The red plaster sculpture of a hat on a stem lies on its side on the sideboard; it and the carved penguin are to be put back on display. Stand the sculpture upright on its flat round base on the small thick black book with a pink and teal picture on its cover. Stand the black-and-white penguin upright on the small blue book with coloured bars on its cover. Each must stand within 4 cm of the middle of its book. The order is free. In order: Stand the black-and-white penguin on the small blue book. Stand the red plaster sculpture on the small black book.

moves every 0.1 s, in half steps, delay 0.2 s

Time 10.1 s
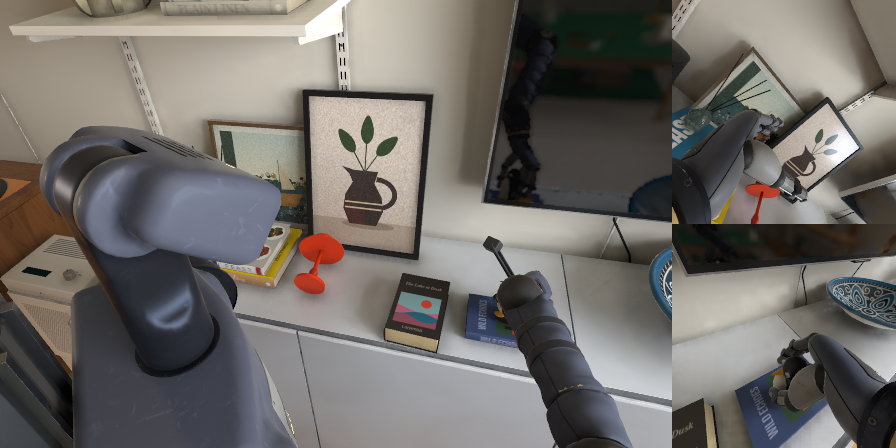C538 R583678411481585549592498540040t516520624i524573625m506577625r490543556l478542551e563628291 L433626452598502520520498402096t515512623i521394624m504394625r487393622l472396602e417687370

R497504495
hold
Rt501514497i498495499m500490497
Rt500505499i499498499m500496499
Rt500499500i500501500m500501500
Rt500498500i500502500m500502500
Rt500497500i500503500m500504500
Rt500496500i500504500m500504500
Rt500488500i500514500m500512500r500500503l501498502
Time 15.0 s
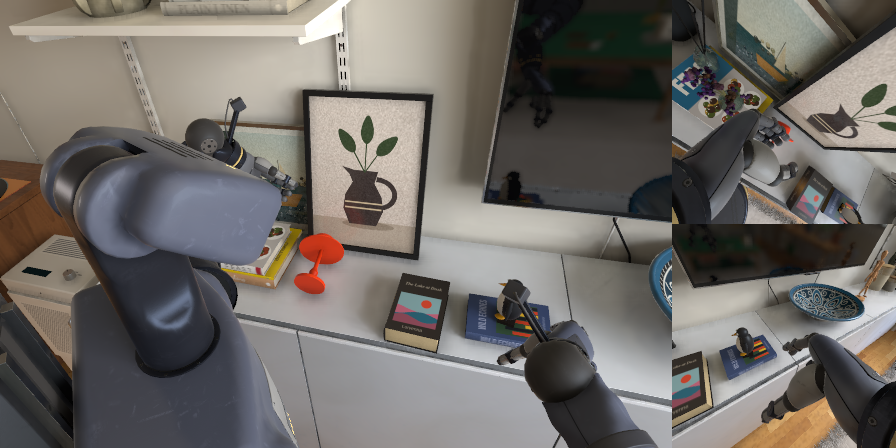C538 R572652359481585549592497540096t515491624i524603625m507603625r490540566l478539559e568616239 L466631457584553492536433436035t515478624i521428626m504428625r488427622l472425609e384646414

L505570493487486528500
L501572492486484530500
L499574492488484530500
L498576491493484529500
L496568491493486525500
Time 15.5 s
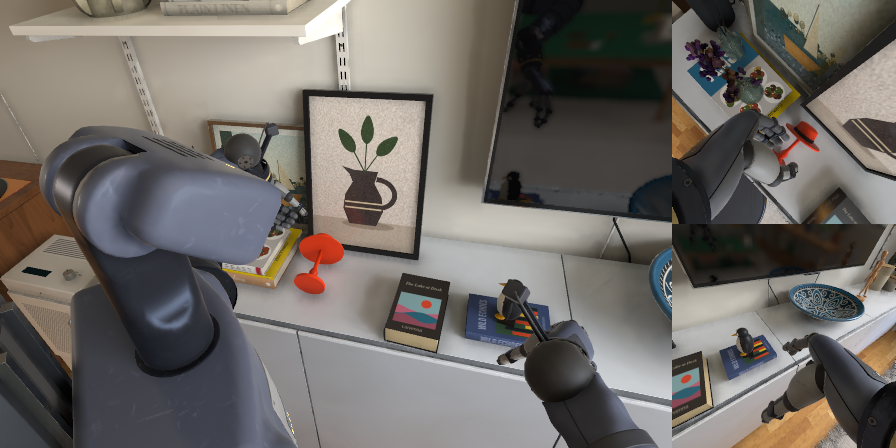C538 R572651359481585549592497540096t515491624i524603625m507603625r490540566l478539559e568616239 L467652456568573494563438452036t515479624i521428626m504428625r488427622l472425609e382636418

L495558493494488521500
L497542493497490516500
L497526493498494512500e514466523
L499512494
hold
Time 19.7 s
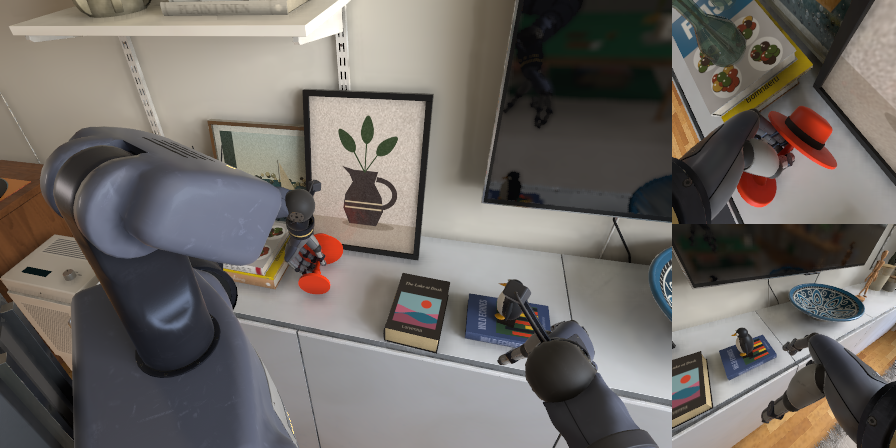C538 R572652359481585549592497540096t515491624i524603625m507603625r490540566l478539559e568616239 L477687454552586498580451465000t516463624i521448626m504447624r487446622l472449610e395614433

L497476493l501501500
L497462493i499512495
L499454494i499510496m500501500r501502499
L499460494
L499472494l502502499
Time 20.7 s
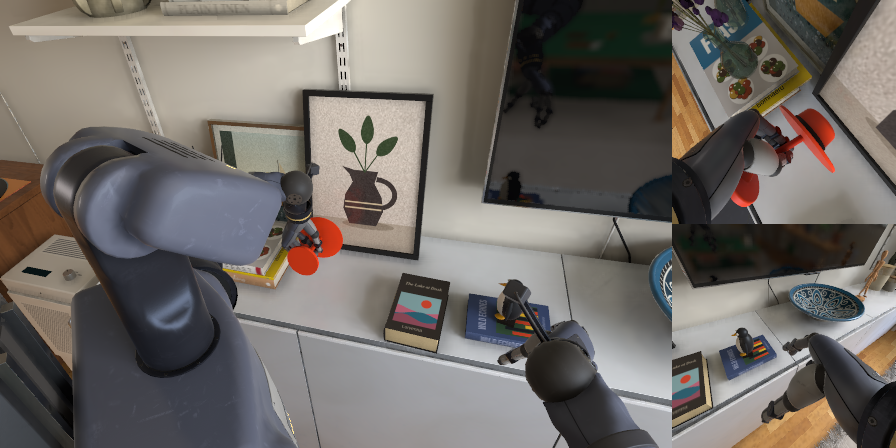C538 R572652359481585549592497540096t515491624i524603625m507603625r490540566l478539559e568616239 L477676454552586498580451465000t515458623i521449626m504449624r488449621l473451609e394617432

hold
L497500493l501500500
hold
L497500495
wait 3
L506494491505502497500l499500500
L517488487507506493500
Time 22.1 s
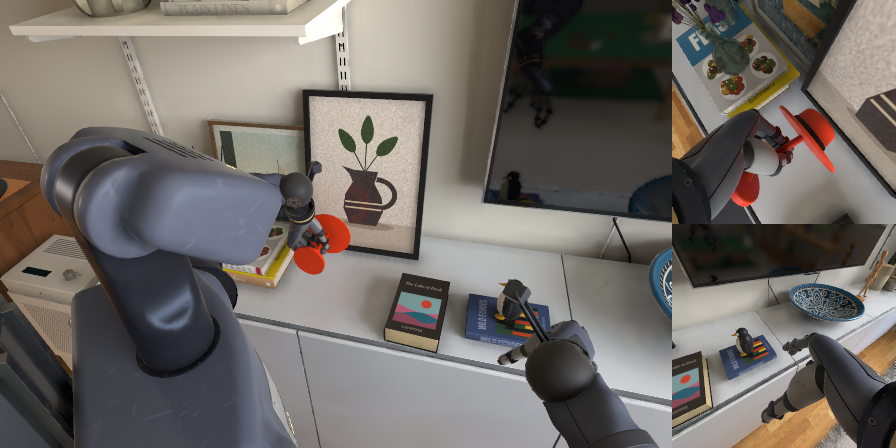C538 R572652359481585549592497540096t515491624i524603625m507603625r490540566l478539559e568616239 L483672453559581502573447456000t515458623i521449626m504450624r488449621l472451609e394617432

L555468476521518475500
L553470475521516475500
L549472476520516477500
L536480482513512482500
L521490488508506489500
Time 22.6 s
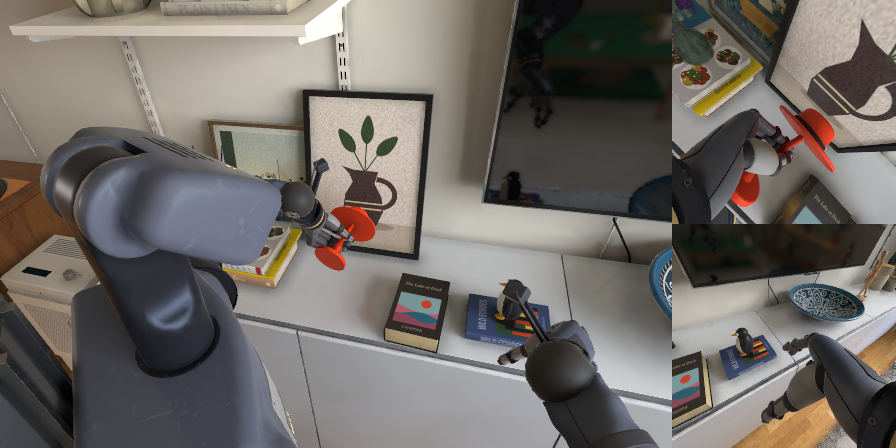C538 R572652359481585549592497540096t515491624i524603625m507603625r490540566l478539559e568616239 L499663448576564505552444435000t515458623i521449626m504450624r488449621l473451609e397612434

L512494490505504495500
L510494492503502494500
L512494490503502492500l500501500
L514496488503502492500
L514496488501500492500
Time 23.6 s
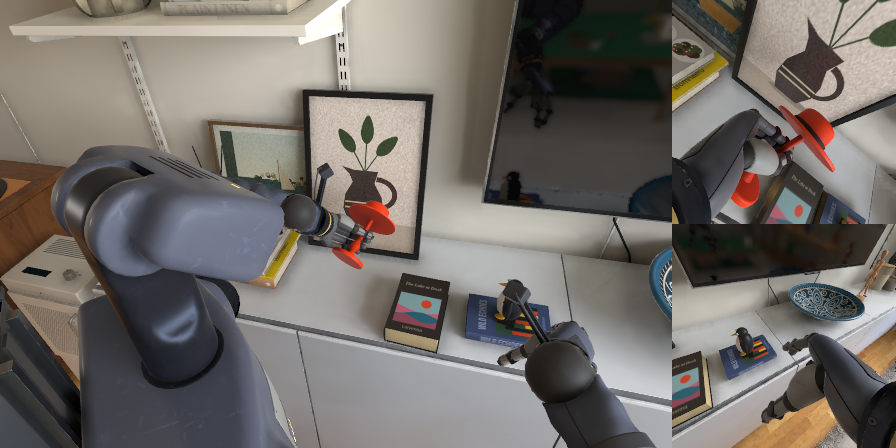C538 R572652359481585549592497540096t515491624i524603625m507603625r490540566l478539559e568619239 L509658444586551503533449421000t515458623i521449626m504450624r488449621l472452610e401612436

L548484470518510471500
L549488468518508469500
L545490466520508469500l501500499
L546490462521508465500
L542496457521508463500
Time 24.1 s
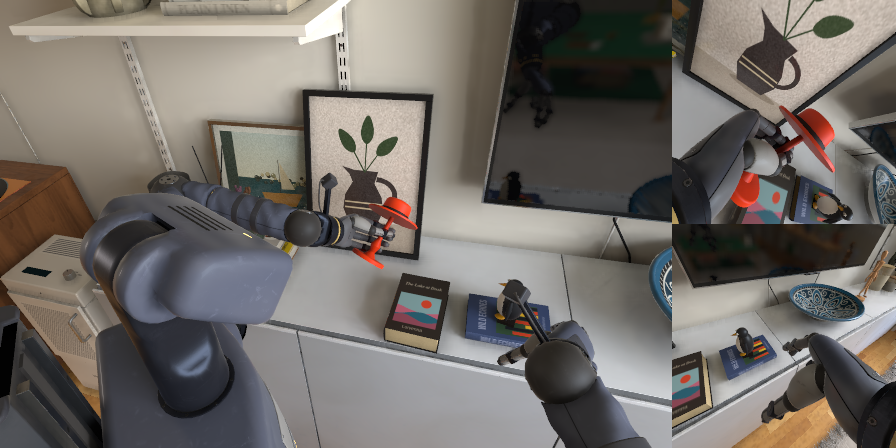C538 R572652359481585549592497540096t515491624i524603625m507603625r490540566l478539559e568626240 L522653437594533494509459409000t515458623i521449626m504450624r488449621l472452610e404623438

L539504454521506461500
L537512452520504457500
L536518450519504453500
L536522450518502448500
L536528448516500444500
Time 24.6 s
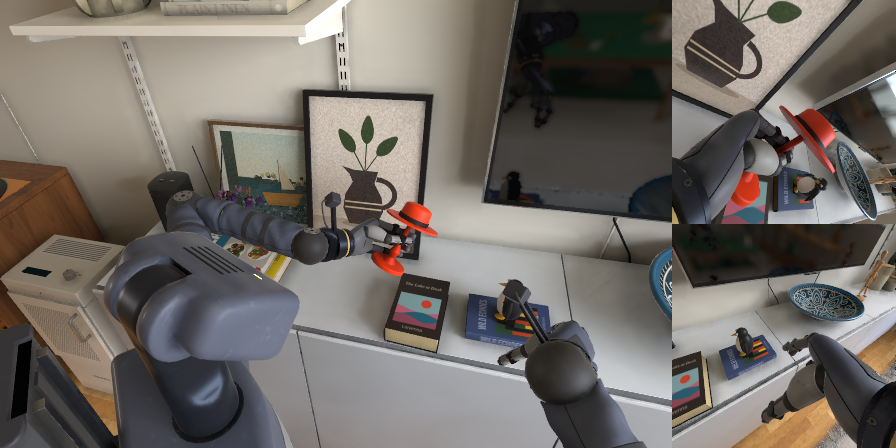C538 R572652359481585549592497540096t515491624i524603625m507603625r490540566l478539559e569633241 L531650428596518479484478404000t515458623i521449626m504450624r488449621l473451609e408634439

Re510498547 L538534448513500439500
L535538454508500436500
L529542463502498435500
L521548473493494436500
L518546481
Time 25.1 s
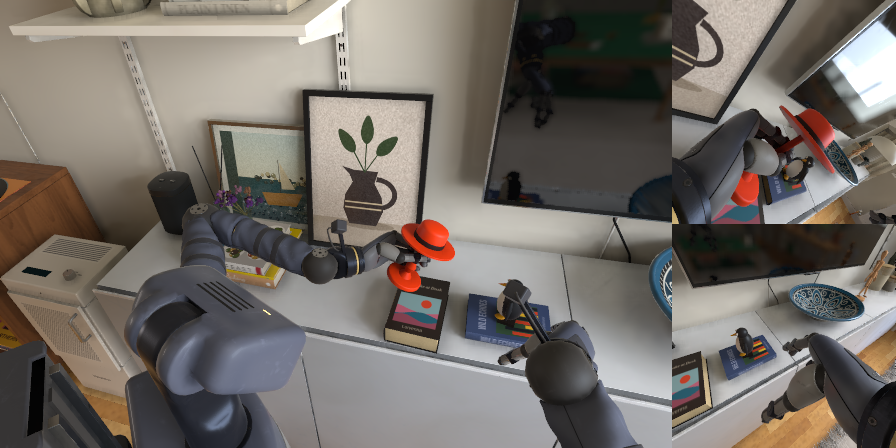C538 R572652359481585549592497540096t515491624i524603625m507603625r490540566l478539559e568638243 L538654417593514465465500406000t515458623i521449626m504450624r488449621l473451609e414644441

L513534486
L512524488
hold
L510518490487490449500
hold
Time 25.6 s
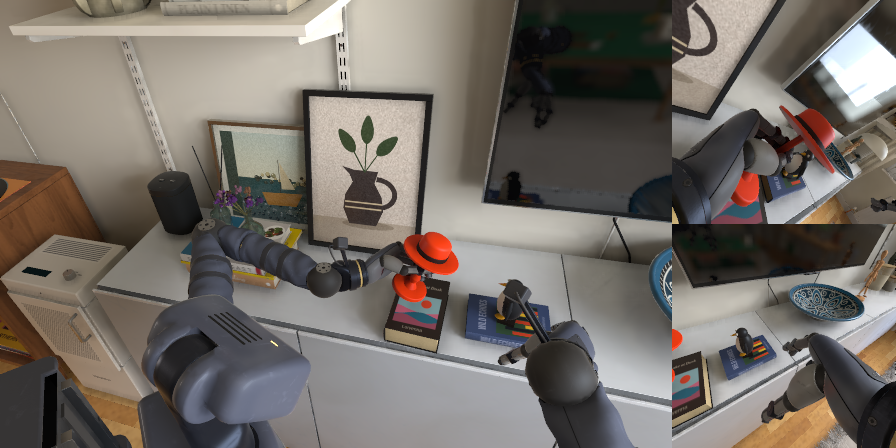C538 R572652359481585549592497540096t515491624i524603625m507603625r490540566l478539559e568644245 L540658415593510464463504407000t515458623i521449626m504450624r488449621l473451609e416655441

hold
hold
hold
hold
R498504498 L498502500500500500500
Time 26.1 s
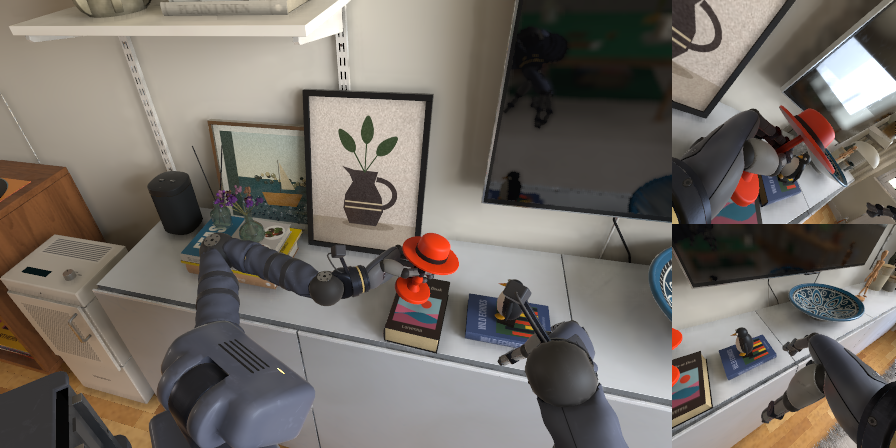C538 R572652359481585549592497540096t515491624i524603625m507603625r490540566l478539559e567651248 L540659415594502465465506406000t515458623i521449626m504450624r488449621l473451609e418666441

R496530499 L497506504l499500500
hold
hold
Ll501501500
R498504498
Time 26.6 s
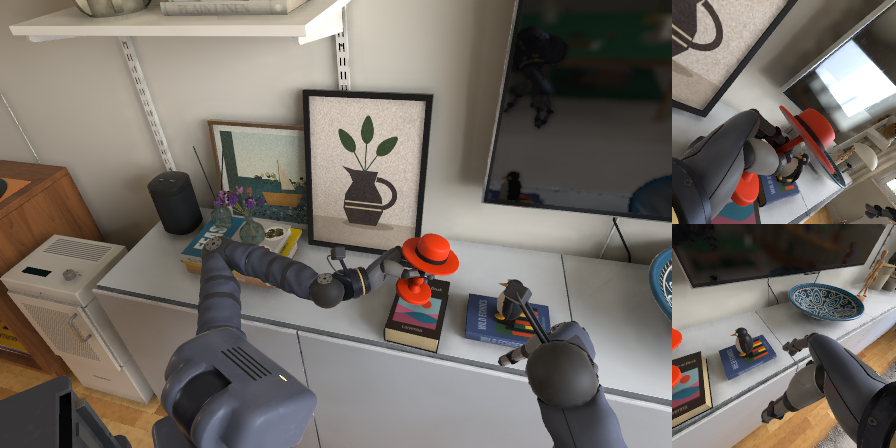C538 R572652359481585549592497540096t515491624i524603625m507602625r490540566l478539559e566652249 L540659414594501466466506406000t515458623i521449626m504450624r488449621l472451609e418668441

R498500498 L500498498
R500494498e502480543 L500492498e482506497
R498484498e502470543 L500482498e482496497
R499476496e503462541 L499474496e480486496
R499470496e503456541 L499466494e480478496
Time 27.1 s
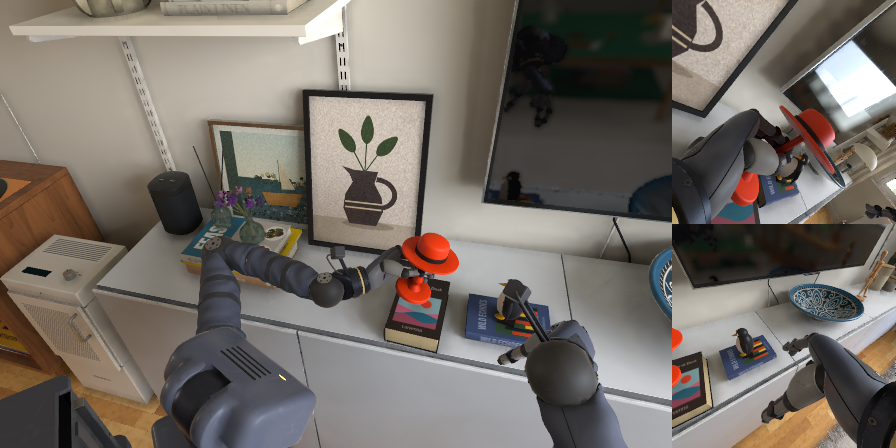C538 R572651359481585549592497540096t515491624i524603625m507602625r490540566l478539559e566651249 L540658414594501466466506406000t515458623i521449626m504450624r488449621l472451609e418668441

R499464496e502450543 L501460496e482474497
R499456496e502446545 L501454496e482470497
R499450496e502444547 L501450496e482468497
R499458496e502446547 L501454494e482470497
R501464496e502450545 L501460496e482474497
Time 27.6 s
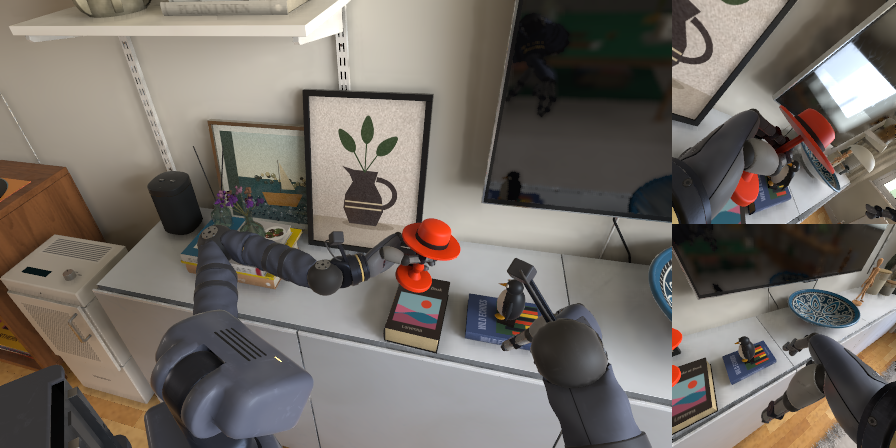C538 R572641359481585549592497540096t515491624i524603625m507602625r490540566l478539559e566642249 L540648415594501466466506406000t515458623i521449626m504450624r488449621l472451609e418658441

R501466496e502450545 L501462496e480476498
R499462496e502450545 L501460496e480474498
R499464496e502450545 L499462494l501501500e480474498
R499466496e504450545 L501464494e482476499
R499464496e504448545 L501460494e482474499
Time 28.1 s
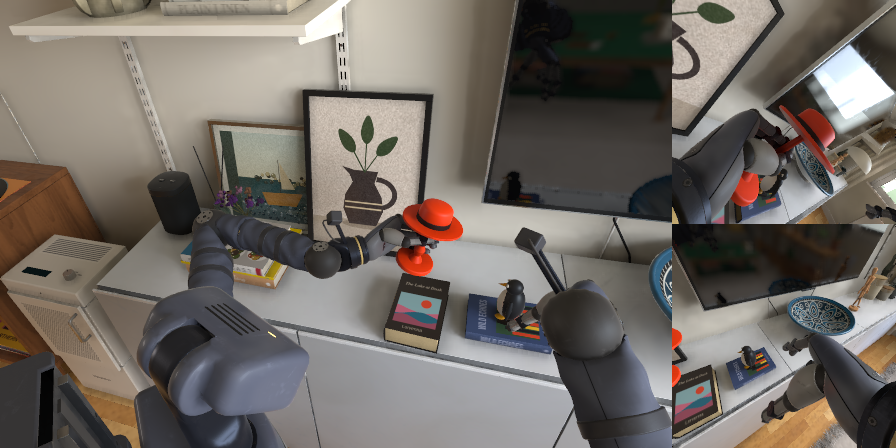C538 R572629359481585549592497540096t515491624i524603625m507602625r490540566l478539559e566631249 L540637415594501466466506406000t515458623i521449626m504450624r488449621l472451609e418647441

R501460496e504446547 L501456496e480470496
R501458496e501444549 L501454494e480468496
R499460496e501446549 L501458494e480472496
R499462496e503448549 L501460494e480476498
R499460496e503446549 L501458496e478474498
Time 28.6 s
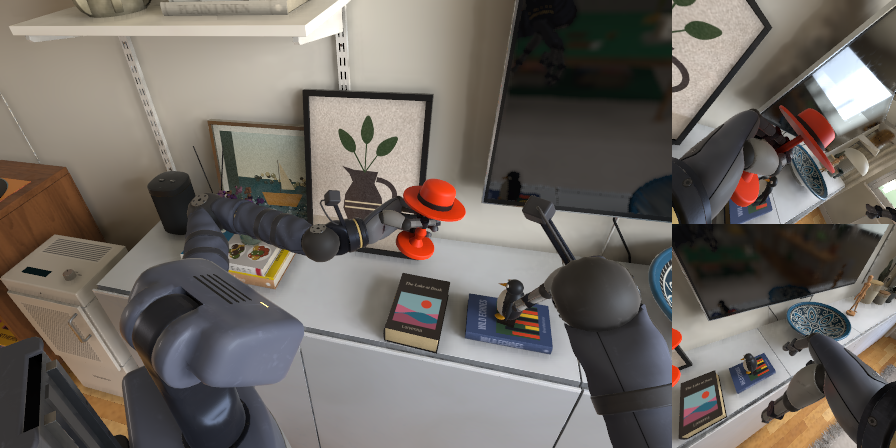C538 R572618359481585549592497540096t515491624i524603625m507602625r490540566l478539559e566619249 L540625415594501466466506406000t515458623i521449626m504450624r488449621l472452609e419635441

R499462496e504446547 L501458496e478472496
R499462496e503446549 L499456494e478470496
R501460496e503446549 L501456494e478470496
R501460496e503446549 L501460494e480474498
R499458496e503444551 L501458494e480472498
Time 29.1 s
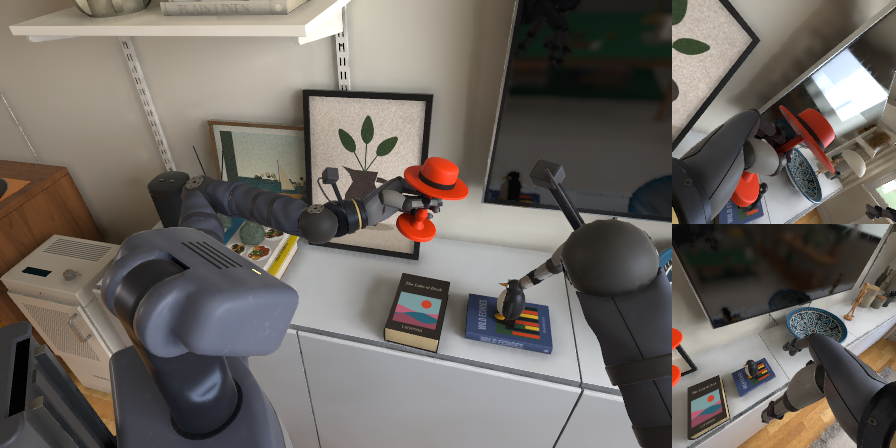C538 R572607360481585549592497540096t515491624i524603625m507602625r490540566l478539559e566608249 L540614415594501466466506406000t515458623i521449626m504450624r488449621l472452609e419624441

R499458496e503444549 L501456494e478470496
R499460494e503444549 L501456492e478470496
R499458494e503444551 L501454492l502500499e478470496
R501460496e503446551 L501456494e478472496
R499462496e502446553 L501460494e478476498
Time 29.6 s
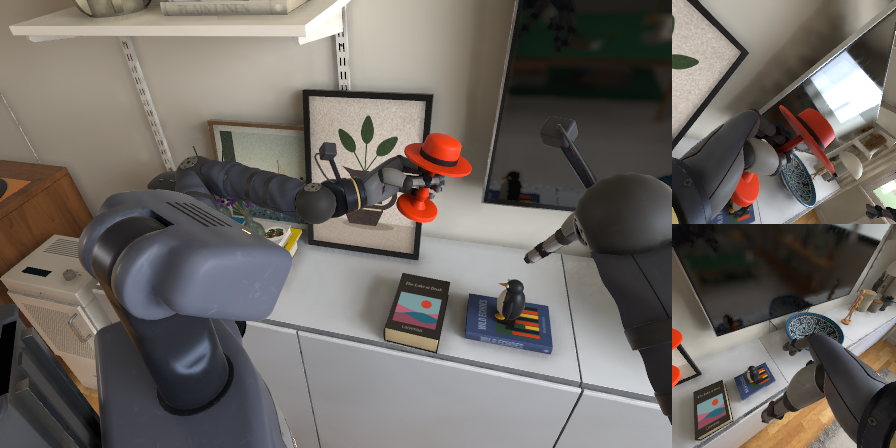C538 R572595360481585549592497540096t515491624i524603625m507602625r490540566l478539559e566596248 L540602415594501466466506406000t515458623i521449626m504450624r488449621l472452609e419612441

R499464496e503448551 L501462494l501500500e478476498
R499462496e502448553 L501460494l500499500e476474498
R501464494e502448553 L501460494e476476498
R501466494e504450554 L501464492e478480498
R499474496e505452552 L501470494t502489496i499509497e476480498
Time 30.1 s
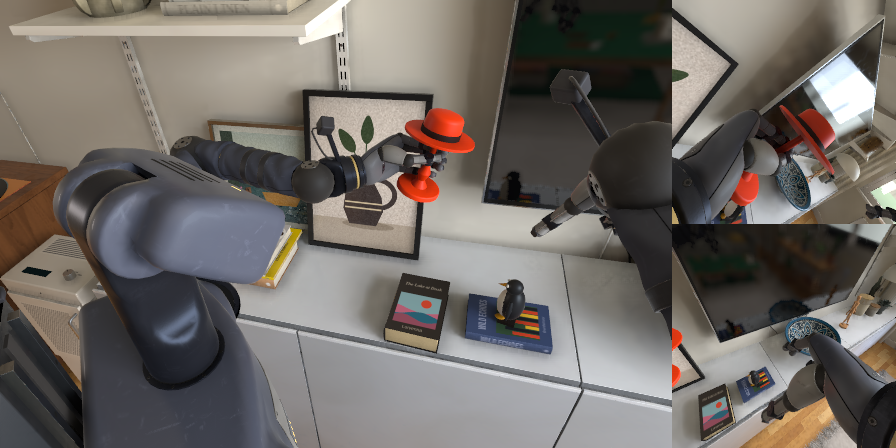C538 R572584360481585549592497540096t515491624i524603625m507602625r490540566l478539559e566585248 L540591415594501466466506406000t515458623i521449626m504450624r488449621l473450609e419601441

R499482496e505460552 L501480494e476488498
R501490494 L501488494e476500498
R501496494 Lt502488496i499510496m500501499
hold
hold
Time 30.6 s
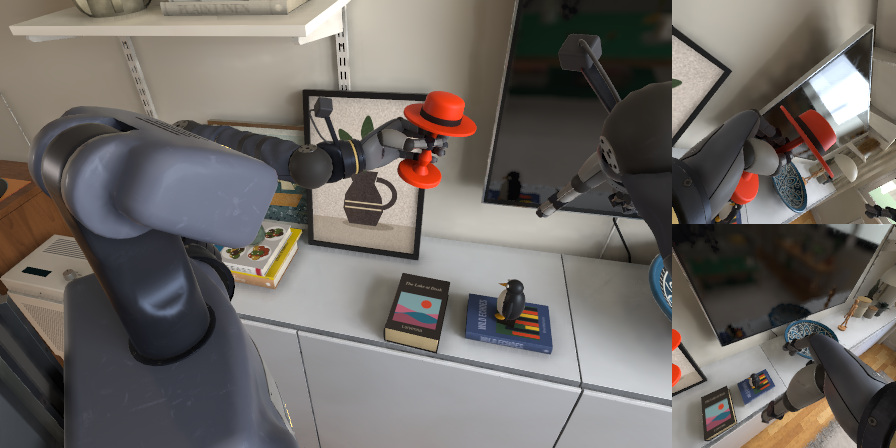C538 R572577360481585549592497540096t515491624i524603625m507602625r490540566l478539559e566578247 L540585415594501466466506406000t515459623i521449626m504450624r488449621l473450609e419593441

hold
L501496492
L501500496
L497510504501500504500
L491524515502500509500
L485536528504500513500e442518485
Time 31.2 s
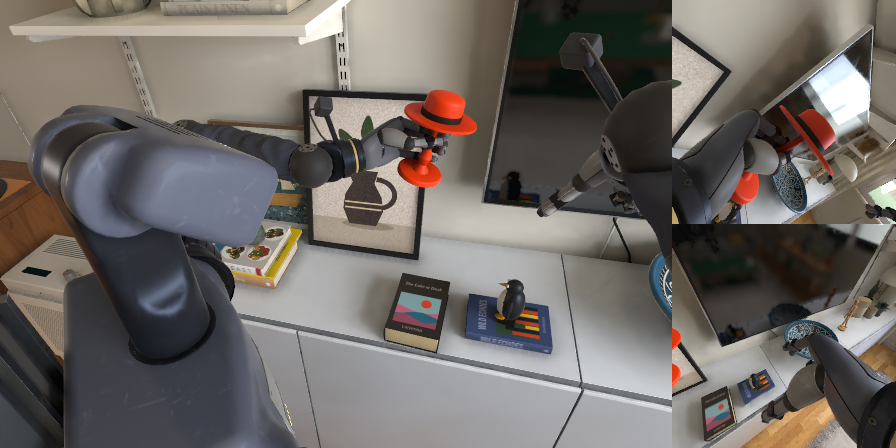C538 R572577360481585549592497540096t515491624i524603625m507602625r490540566l478539559e566577247 L540585415594501466466507406000t515458623i521449626m504450623r488449621l473450609e419593441

L481550537507500518500e436520482
L476560544508500522500e435532480
L473570548506500523500e437542478
L471574548504500521500
L467580545505502519500
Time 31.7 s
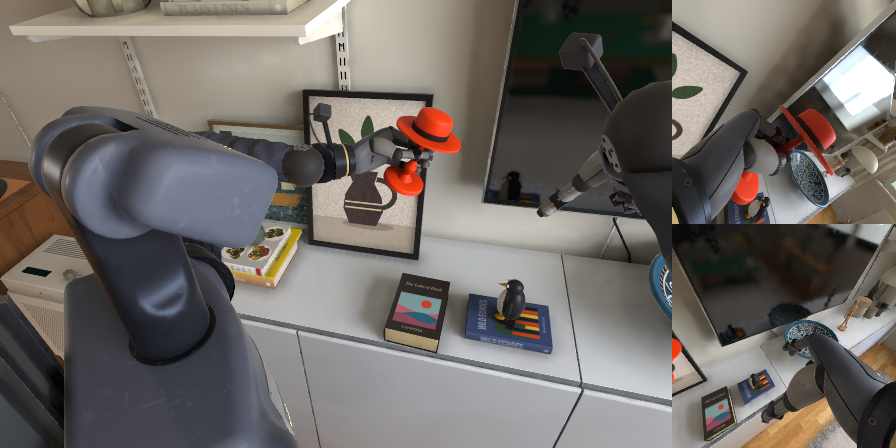C538 R572577360481585549592497540096t515491624i524603625m507602625r490540566l478539559e566578247 L535597425593516466465506407000t515458623i521449626m504450623r488449621l473450609e407596439

Re504486556 L464582540501506516500t502488495e450556475
L464584532498508510500
L463586522498510502500
L463592514494510497500
L471580505494508491500
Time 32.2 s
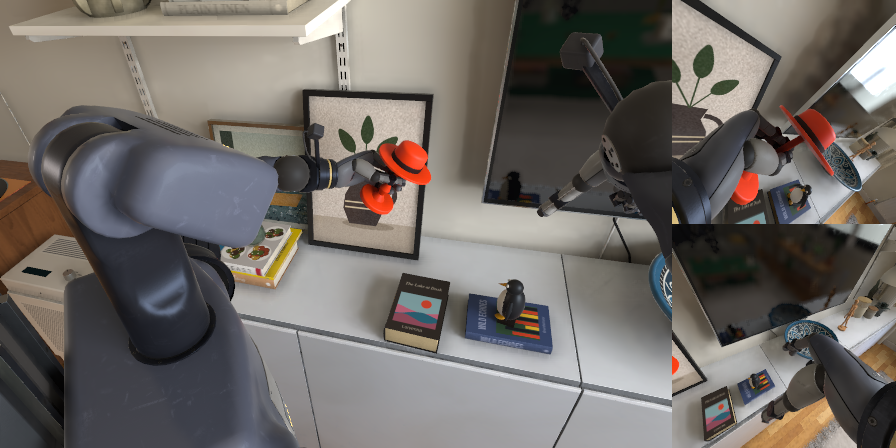C538 R572577360481585549592497540096t515491624i524603625m507602625r490540566l478539559e566578247 L525619438588530463460502408000t515458623i521449626m504450623r488449621l473450609e393610432

L478568496494508489500
L485550491496506491500t502489496
L491532492497504493500
L495514493
hold
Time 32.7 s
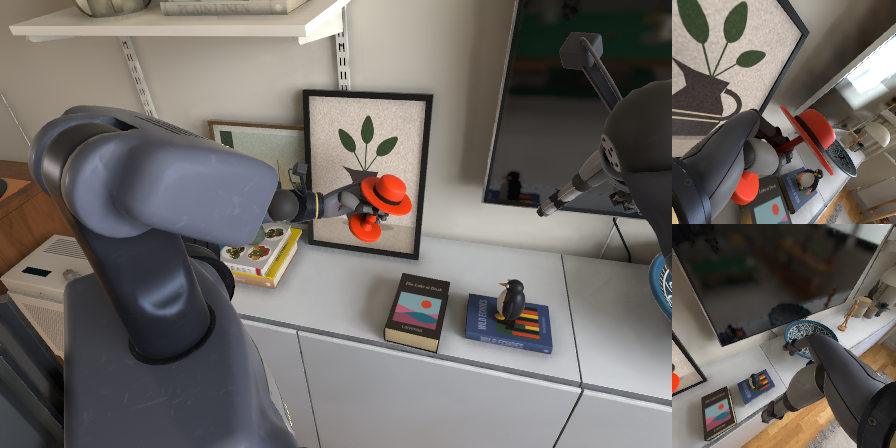C538 R572577360481585549592497540096t515491624i524603625m507602625r490540566l478539559e566577247 L518639440587521455454501411000t515458623i521449626m504450623r488449621l473450609e385625423

hold
hold
hold
L504504489498506498500
L510510479499510496500
L516516468498514491500
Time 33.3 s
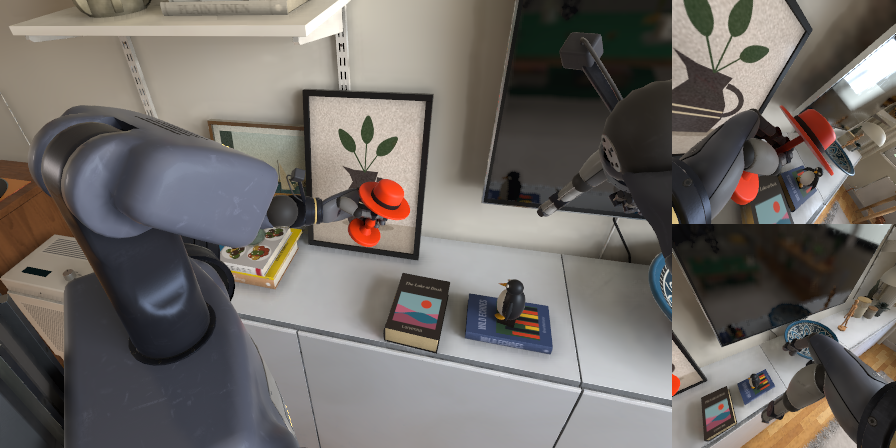C538 R572577360481585549592497540096t515491624i524603625m507602625r490540566l478539559e566577247 L517640439587520454453501412000t515458623i521449626m504450623r488449621l473450609e385626423

L522526459494518487500
L534542449491512480500
L543554441490504476500
L548560436491494474500
L548558438491486474500
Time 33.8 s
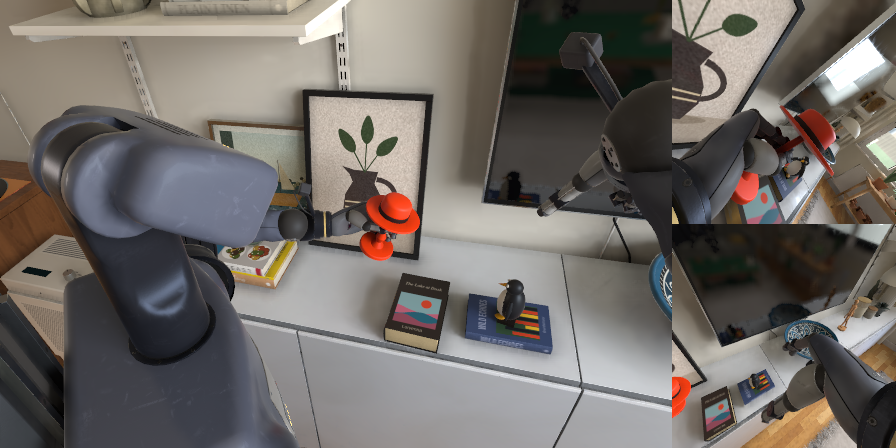C538 R572577360481585549592497540096t515491624i524603625m507602625r490540566l478539559e566577247 L523646431582508443443503418000t515458623i521449626m504450623r488449621l473450609e391637422

L543550445490484476500
R499500494 L534540457491484480500
L522530469494488487500
L514520478495492493500
L508510487
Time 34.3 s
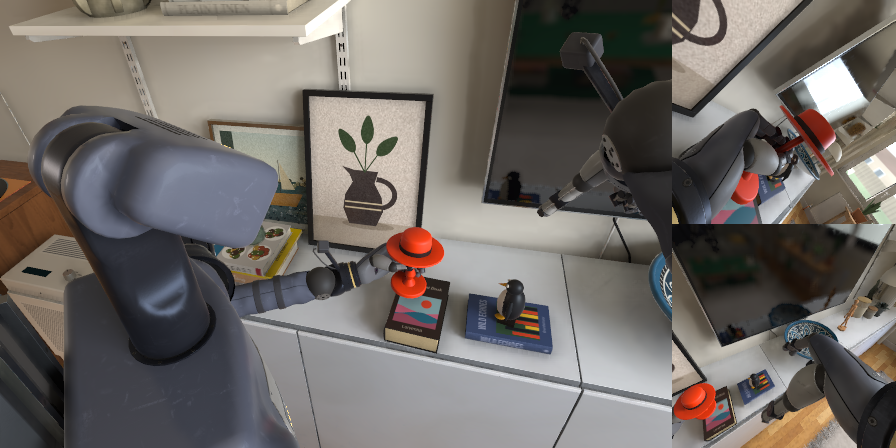C538 R572577359481585549592497540096t515491624i524603625m507602625r490540566l478539559e566577247 L535659418587483453454508412000t515458623i521449626m504450623r488449621l473450609e406672395

hold
L499502496500500500500
hold
L499500496
L499500496
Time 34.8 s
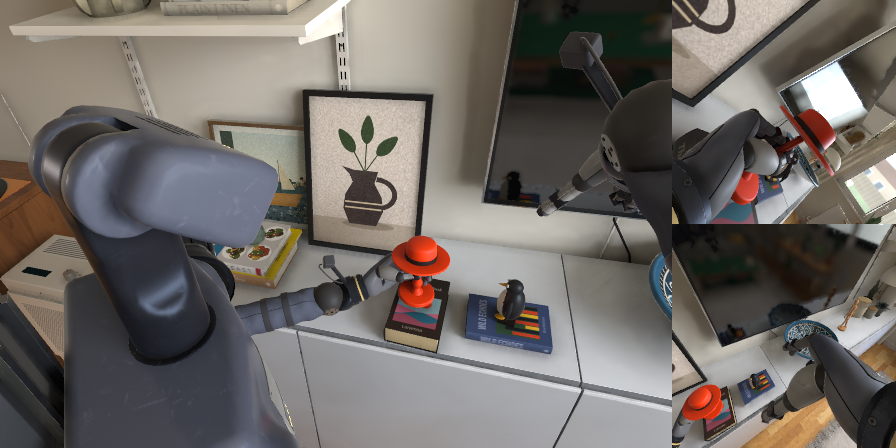C538 R572577360481585549592497540096t515491624i524603625m507602625r490540566l478539559e566577247 L538662416588479457457508410000t515458623i521449626m504450623r488449621l473450609e409676388

L499510496
L497520495500500498500
L497524495498500498500
L496524497
L496522497498500498500
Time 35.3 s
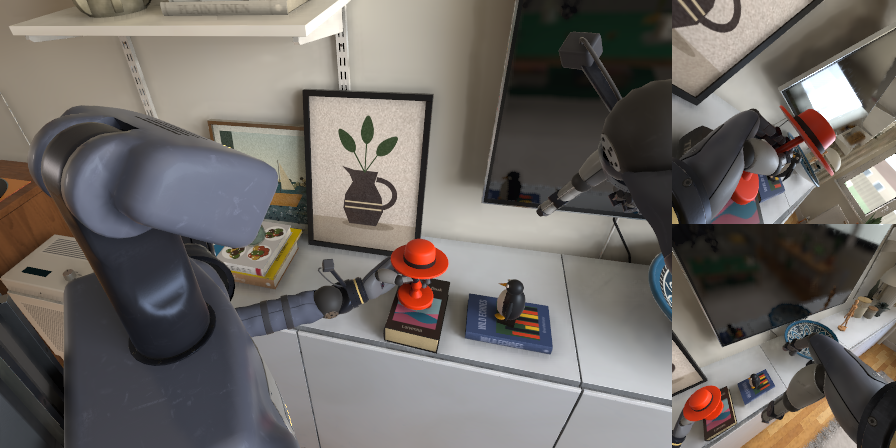C538 R572577360481585549592497540096t515491624i524603625m507602625r490540566l478539559e566577247 L537665416588478457458508410000t515458623i521449626m504450623r488449621l473450609e409677388

L496518497
L499510496
hold
hold
Lt501494498i499505498
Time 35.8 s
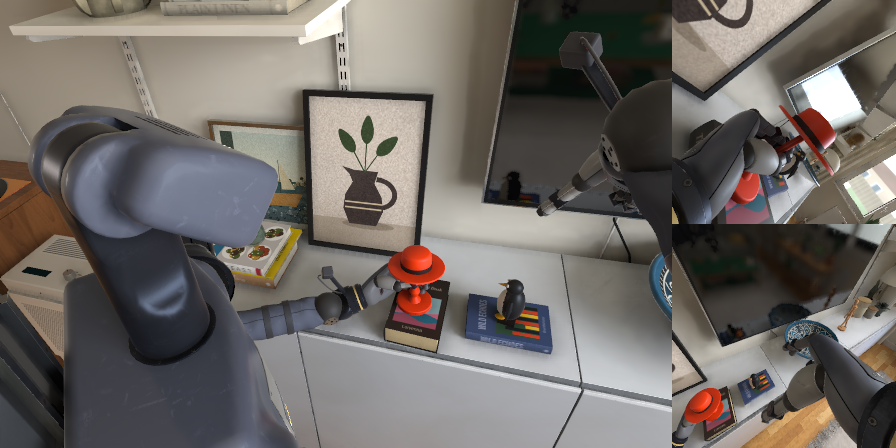C538 R572577360481585549592497540096t515491624i524603625m507602625r490540566l478539559e566577247 L537669416587477457458508410000t515458623i521449626m504450623r488449621l473450609e409677387

Lt500499500i500501500
Lt500501500i500499500m500499500r500498500l500499500
Lt500503500i500498500m500497500r500497500l499498500
Lt500504499i500497499m500495500r500495500l500495500
Lt500507500i500489499m500491501r500491500l499490500
Lt500515501i500482499m500486501r500486501l500484500
Lt500511502i500486500r500490501
Li500493500m500492501r499493501l500491500
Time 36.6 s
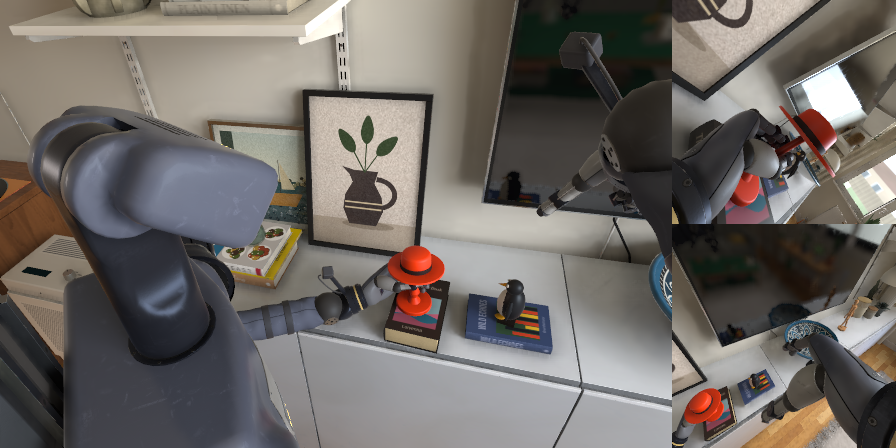C538 R572577360481585549592497540096t515491624i524603625m507602625r490540566l478539559e566577247 L537669416587477457458508410004t515463623i521445625m504444624r488443620l472444609e410677387

Ll501496500
hold
Lr500499500
L494502497t500507499i500494500m500494500r500493500l500493500
L483502503m500493500r500492500l500492500
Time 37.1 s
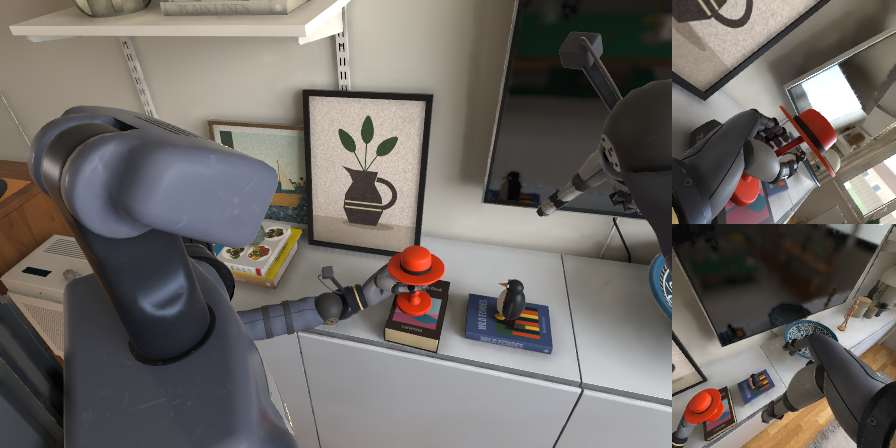C538 R572577360481585549592497540096t515491624i524603625m507602625r490540566l478539559e566577247 L537669416587477457458508410028t515474625i521431625m504432625r487432622l473430609e410677387

L470500511t500506500r500494500
L456500516l500498500
L441500522
L424498527
L418496526
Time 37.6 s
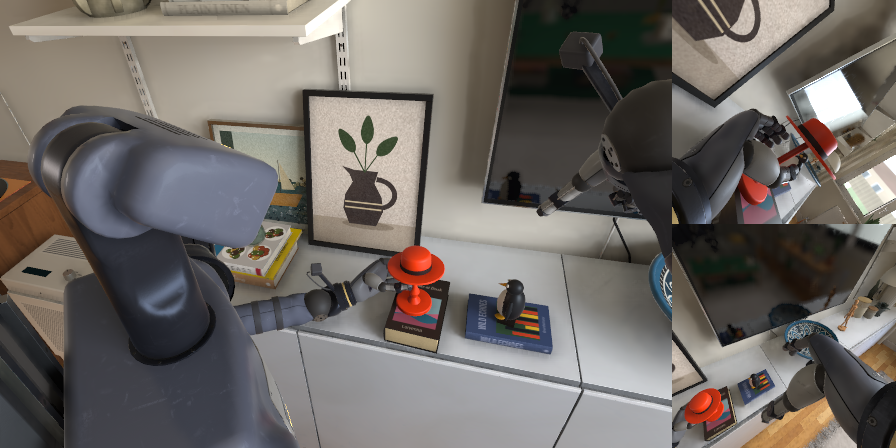C538 R572577360481585549592497540096t515491624i524603625m507602625r490540566l478539559e566577247 L529669420587477457458508410041t515482624i521425625m504425625r487424622l473422609e404674389

L423492518
L439490511
L457492504
L473496501
L488498498
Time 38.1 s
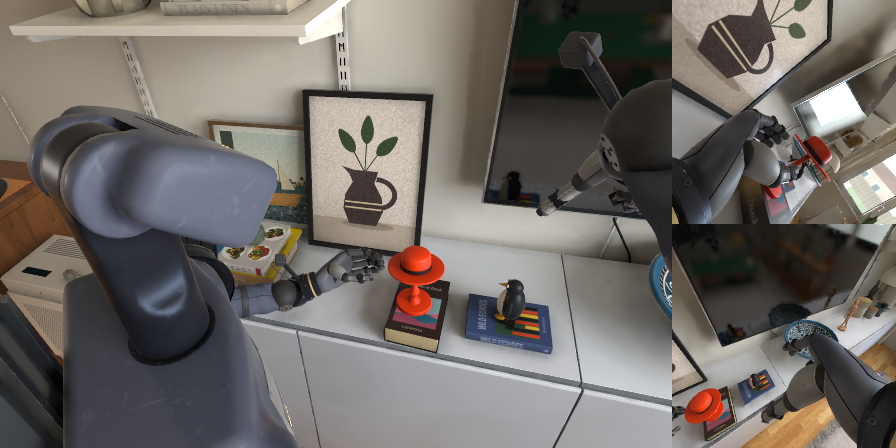C538 R572577360481585549592497540096t515491624i524603625m507602625r490540566l478539559e566577247 L509667426587477457458508410042t515482624i521425625m504425625r487424622l473422609e387663391

hold
hold
hold
hold
hold
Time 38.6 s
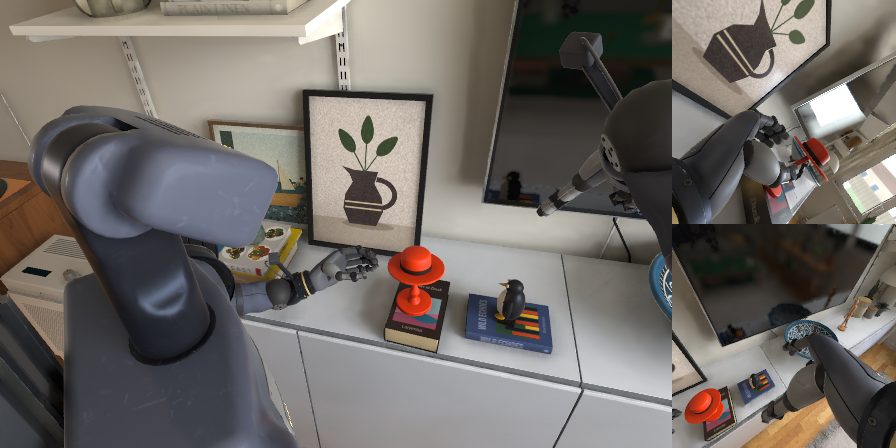C538 R572577360481585549592497540096t515491624i524603625m507602625r490540566l478539559e566577247 L507666427587477457458508410042t515482624i521425625m504425625r487424622l473422609e384661391

hold
hold
hold
hold
